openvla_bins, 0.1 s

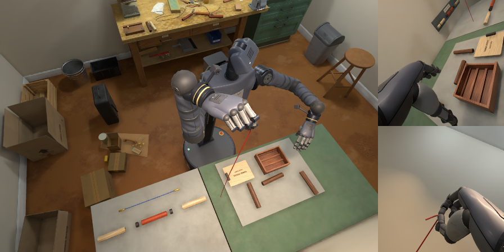R 159 12 530, 60 76 22, 43 -8 -90, 0, tips 17 41 107, 19 51 108, 6 45 63, -10 43 56, -22 42 51. L 647 89 1235, -11 68 72, 41 -63 66, 96, tips 15 12 123, 21 -106 124, 4 -106 125, -13 -107 122, -28 -104 102. Base. Camera 2170, 0 -50 -87

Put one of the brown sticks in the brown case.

128 128 128 128 128 128 1 128 128 128 128 128 128 128 128 128 128 128 128 128 128 128 128 128 128 128 128 128 255 128 128 128 128 128 128 128 128 128 128 128 128 128 128 128 128 128 128
